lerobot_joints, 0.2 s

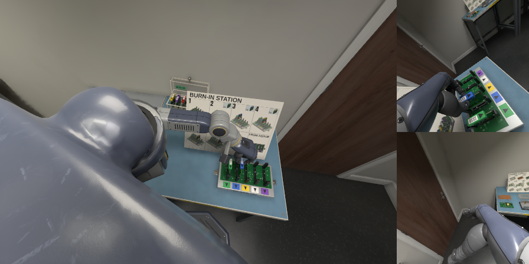R joints 88 87 -27 104 83 -99 79, 407 -412 586, 58 48 -66, 61 -79 -4, 96, tips 15 -12 123, 21 106 124, 4 106 125, -13 107 122, -28 104 102. L joints 69 57 -108 114 58 -50 -5, 385 100 137, -2 -5 -100, -58 81 -3, 2, tips 15 -35 124, 16 -58 126, 6 -45 63, -10 -42 56, -22 -42 51. Torso joints 733. Base. Head 45 56. Camera 83 50 723, 39 40 -83, 71 -70 0
{"right_j1.pos": 88.1, "right_j2.pos": 86.8, "right_j3.pos": -27.0, "right_j4.pos": 104.2, "right_j5.pos": 82.8, "right_j6.pos": -98.7, "right_j7.pos": 79.3, "right_grip.pos": 100, "right_thumb_x.pos": 14.9, "right_thumb_y.pos": -11.9, "right_thumb_z.pos": 123.1, "right_index_x.pos": 21.1, "right_index_y.pos": 105.6, "right_index_z.pos": 124.2, "right_middle_x.pos": 3.9, "right_middle_y.pos": 106.2, "right_middle_z.pos": 125.3, "right_ring_x.pos": -12.6, "right_ring_y.pos": 106.7, "right_ring_z.pos": 121.6, "right_little_x.pos": -28.2, "right_little_y.pos": 104.3, "right_little_z.pos": 102.2, "left_j1.pos": 68.6, "left_j2.pos": 56.7, "left_j3.pos": -108.1, "left_j4.pos": 113.6, "left_j5.pos": 57.8, "left_j6.pos": -50.4, "left_j7.pos": -4.5, "left_grip.pos": 2, "left_thumb_x.pos": 15.1, "left_thumb_y.pos": -34.8, "left_thumb_z.pos": 124.4, "left_index_x.pos": 15.7, "left_index_y.pos": -58.3, "left_index_z.pos": 125.8, "left_middle_x.pos": 6.4, "left_middle_y.pos": -44.9, "left_middle_z.pos": 63.1, "left_ring_x.pos": -9.9, "left_ring_y.pos": -42.2, "left_ring_z.pos": 56.0, "left_little_x.pos": -21.7, "left_little_y.pos": -41.9, "left_little_z.pos": 50.7, "t1.pos": 733.3, "forward.pos": 0.0, "left.pos": 0.0, "turn_left.pos": 0.0, "pan.pos": 45.3, "tilt.pos": 55.7}

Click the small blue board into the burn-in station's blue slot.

{"right_j1.pos": 88.1, "right_j2.pos": 86.8, "right_j3.pos": -27.0, "right_j4.pos": 104.2, "right_j5.pos": 82.8, "right_j6.pos": -98.7, "right_j7.pos": 79.3, "right_grip.pos": 100, "right_thumb_x.pos": 14.9, "right_thumb_y.pos": -11.9, "right_thumb_z.pos": 123.1, "right_index_x.pos": 21.1, "right_index_y.pos": 105.6, "right_index_z.pos": 124.3, "right_middle_x.pos": 3.9, "right_middle_y.pos": 106.2, "right_middle_z.pos": 125.3, "right_ring_x.pos": -12.6, "right_ring_y.pos": 106.7, "right_ring_z.pos": 121.6, "right_little_x.pos": -28.2, "right_little_y.pos": 104.3, "right_little_z.pos": 102.2, "left_j1.pos": 68.7, "left_j2.pos": 56.2, "left_j3.pos": -108.9, "left_j4.pos": 113.0, "left_j5.pos": 57.2, "left_j6.pos": -49.8, "left_j7.pos": -4.9, "left_grip.pos": 0, "left_thumb_x.pos": 16.8, "left_thumb_y.pos": -49.0, "left_thumb_z.pos": 119.7, "left_index_x.pos": 17.7, "left_index_y.pos": -45.2, "left_index_z.pos": 120.9, "left_middle_x.pos": 6.4, "left_middle_y.pos": -45.0, "left_middle_z.pos": 63.4, "left_ring_x.pos": -10.4, "left_ring_y.pos": -41.8, "left_ring_z.pos": 56.6, "left_little_x.pos": -21.0, "left_little_y.pos": -41.1, "left_little_z.pos": 51.4, "t1.pos": 733.3, "forward.pos": 0.0, "left.pos": 0.0, "turn_left.pos": 0.0, "pan.pos": 45.2, "tilt.pos": 55.7}
